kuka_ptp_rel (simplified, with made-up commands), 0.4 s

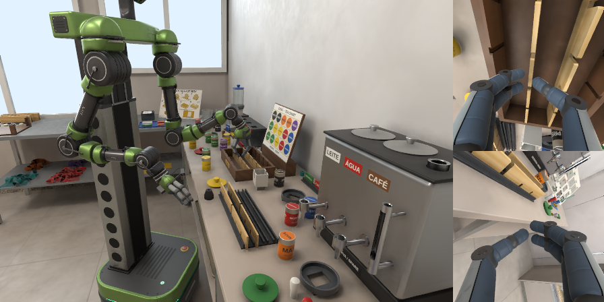R joints 1 -42 134 3 -56 37, 388 -270 852, 86 -37 -34, 12 -50 86, 2, tips 0 -8 142, 12 11 144, -12 11 144. L joints 7 -3 125 -6 -87 -157, 462 255 861, -3 -18 -98, 87 47 -11, 11, tips 0 14 145, 12 -14 146, -12 -14 147. Torso joints 577. Base. Camera 762 -1048 1358, -26 90 -34, 96 28 0

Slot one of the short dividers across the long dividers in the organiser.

R: PTP_REL {A1 0.48, A2 6.74, A3 1.69, A4 0.87, A5 -3.09, A6 10.03}
R: GRIP(12.6)
R: SET_thumb({thumb_x 0.0, thumb_y -7.6, thumb_z 4.2})
R: SET_index({index_x 0.0, index_y 4.9, index_z 3.5})
R: SET_middle({middle_x 0.0, middle_y 4.9, middle_z 3.5})
L: PTP_REL {A1 -2.12, A2 -6.86, A3 11.13, A4 8.46, A5 5.97, A6 5.11}
L: GRIP(12.2)
